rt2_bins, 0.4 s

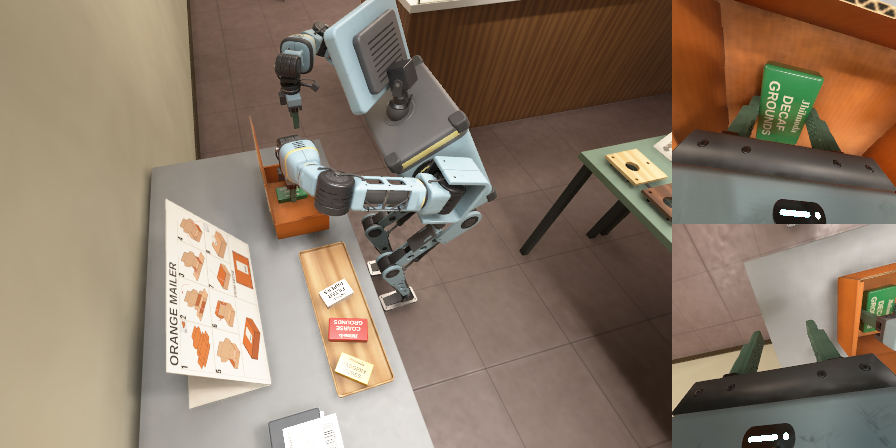R 418 -266 163, -1 1 -100, 0 100 1, 60. L 485 -46 21, 7 0 -100, 0 100 0, 62. Base. Camera 561 852 1000, -16 -58 -80, -97 26 1

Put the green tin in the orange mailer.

0 128 128 128 128 128 128 116 128 128 128 128 128 128 77 128 128 128
